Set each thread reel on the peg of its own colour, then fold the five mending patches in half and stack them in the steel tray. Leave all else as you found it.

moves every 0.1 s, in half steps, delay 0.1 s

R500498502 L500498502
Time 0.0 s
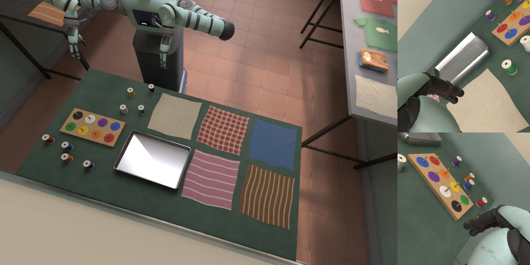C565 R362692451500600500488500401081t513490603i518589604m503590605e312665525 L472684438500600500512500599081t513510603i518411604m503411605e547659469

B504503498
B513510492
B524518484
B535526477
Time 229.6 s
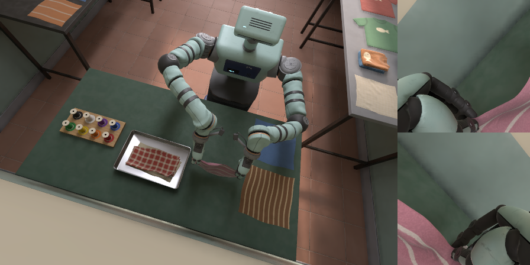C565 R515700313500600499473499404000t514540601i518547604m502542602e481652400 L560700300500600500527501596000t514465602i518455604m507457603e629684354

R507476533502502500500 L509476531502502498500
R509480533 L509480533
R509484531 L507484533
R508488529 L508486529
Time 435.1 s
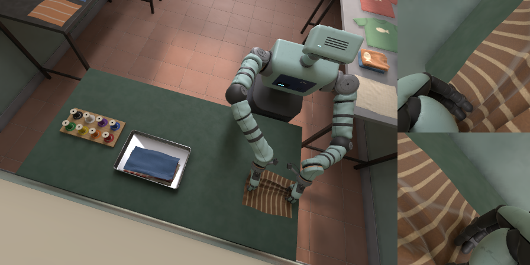C565 R585739294499600498474498404023t513522605i518558606m503557605e554663374 L631739281499600499526501596028t512482605i518440606m504442606e700713341

Li500503499
Rt499493501i501500500 Lt501500500
Ri500499500 Li499500500m500501499
R500500502t500502500i500494499m500495500 L500498502t501488497i500506498m500505498
R501494504t500504500i500493499 L500492502t502474492i499515496m500509497
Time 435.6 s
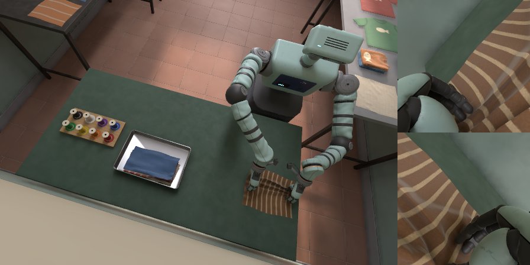C565 R585739294499600499474498404025t513521605i518560606m503557605e554663374 L631739281499600499526501596026t513482605i517443605m504444605e700713341

R501486504t500505500i500493500 L500484502t504463483i499522491m500512495
R500478502t501512496i499492498m500497498 L500476502t504470483i499520491m500512495
R501474504500500498500t501513495i499492497m500497498 L501474504t503484492i501512495m500507498
R501476504t500506498i500497499m500499499 L503476504t500519507i501492503m500491504
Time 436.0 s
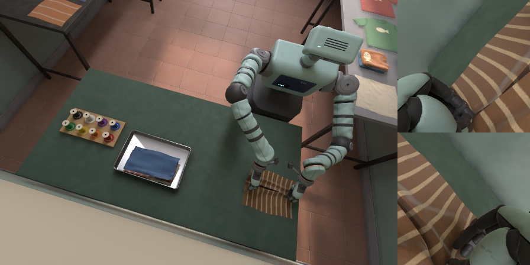C565 R585736294499600499474498404008t513530603i517550604m503551604e553662375 L631736281499600499526501596000t513457597i518454602m503456601e700712340

R503480506t499495502i500503501m500502501 L503478506500500498500t499518507i500492503
R506482513t499491503i500506502m500503501 L506482513t499517506
R510484527500502500500t500494502i500503501m500502501 L509484521500502500500t500506502i499499501m500499501
R516486538500504500500t500502500i500498500m500499500 L511486531500504500500t500501501
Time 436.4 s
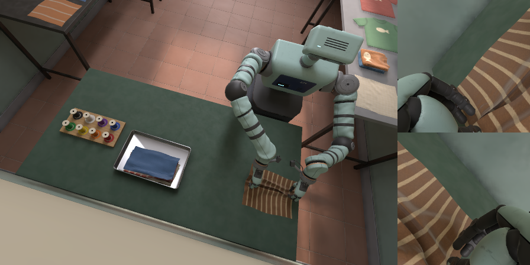C565 R586732296500600499473499404012t513528604i517552605m503553605e553659376 L632732283500600498527501596014t513474604i519447605m503446605e701711340

R519490546500504500500t500500501i501500500m500501500 L514492538500504500500
R519498546502504500500t500499501m500500501 L514498538500504500500
R518504542502506500500i500501501 L511504535502506500500
R516510538502506500500m500499500 L511510531502506500500
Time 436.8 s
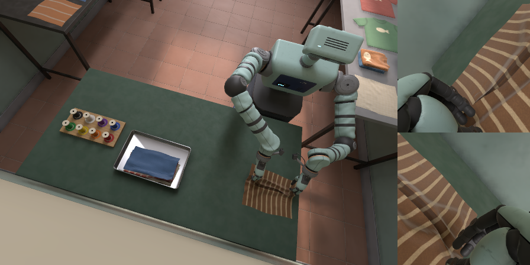C565 R590731305500600498470499405013t513527605i518552605m503553605e551655378 L635731291500600498530502595013t513474605i518448605m503448605e706713341

R513514532502504500500 L508514525502504500500
R510516523 L505514519
R504516514500502500500 L504514514
R501516508 L503514508
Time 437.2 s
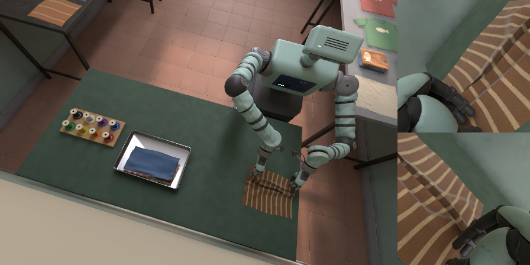C565 R592735311500600499468499405013t513527605i518552606m503552605e551654378 L636734295500600499532501595013t513474605i518448605m503448605e709716343

R501516506 L501516504
R501514504 L500514502500502500500
R500510502 L501510504
hold
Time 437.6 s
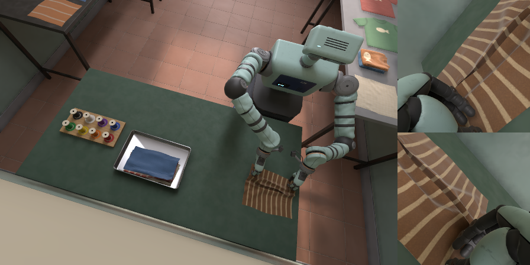C565 R592738311500600499467499406013t513527605i518552606m503552605e551656377 L636738296500600499533501594013t513474605i518448605m503448605e710718344

L500498502
hold
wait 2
R501500504 L500500502
R500502502
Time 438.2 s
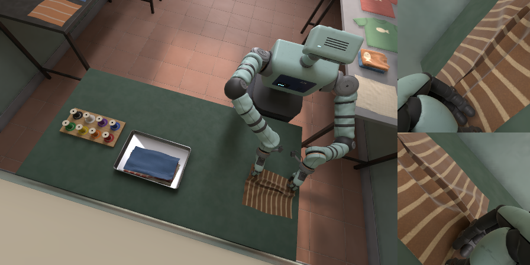C565 R592739311500600499467499406013t513527605i518552606m503552605e551657377 L636738296500600499533501594013t513474605i518448605m503448605e710719344

R500502502
Rt500499499i500500499
L500500502
R501500504
R501500506t500498500i500501500 L501498508
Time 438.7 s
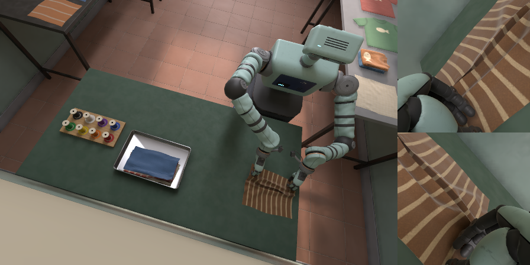C565 R593739311500600499467499406013t513527604i518552605m503552605e551657377 L636739296500600499533501594013t513473605i518448605m503448605e710719345

R502500510t501504499i500497499m500499499 L502498512500498500500
R502500514502498500500t501511497i500492498m500496499 L502500516
R502500516t502518494i499486496m500494498 L505500517500498498500t500502500
R503498518500498500500t502517493i499486495m500494498 L505498521
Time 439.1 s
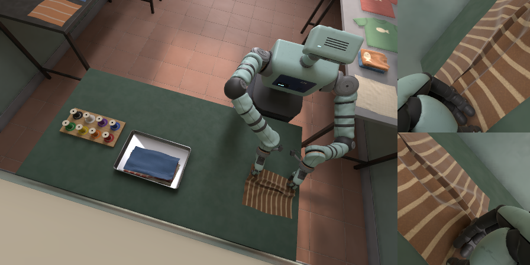C565 R593739313500600499468499405008t513530603i518552605m503551604e551657377 L637739298499600499532501595012t513472604i518447606m503448605e711720345

R503498518500496500500t499490504i500506502m500504502 L506500525502498500500t500501500
R505498519i501507502 L505500530502496500500i500504499
R506498523500498500500m500505502 L505500532i500505498
R504500526500496500500t500495501i501503501 L507500533500498500500
